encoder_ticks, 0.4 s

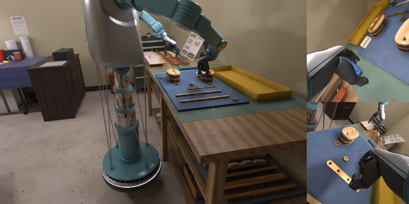R joints 59 58 -85 82 116 -49 -78, 421 -288 946, 0 0 -100, 15 99 0, 22, tips 16 20 107, 17 71 108, 7 44 74. L joints 85 45 -117 115 32 -43 69, 429 134 1001, 0 0 -100, -85 53 0, 63, tips 15 -7 124, 22 -86 126, 4 -85 126. Torso joints 466. Base. Camera -218 -1164 1266, 32 85 -41, 93 -37 -5
2715,2708,1078,2985,3363,1495,1163,22,16,20,107,17,71,108,7,44,74,3018,2556,716,3357,2407,1564,2831,63,15,-7,124,22,-86,126,4,-85,126,466,0,0,2048

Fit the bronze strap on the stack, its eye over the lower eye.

2661,2679,1094,2913,3382,1537,1132,18,17,23,106,17,70,108,6,44,74,3017,2555,716,3358,2406,1564,2831,64,15,-7,124,22,-86,126,4,-86,126,466,0,0,2048
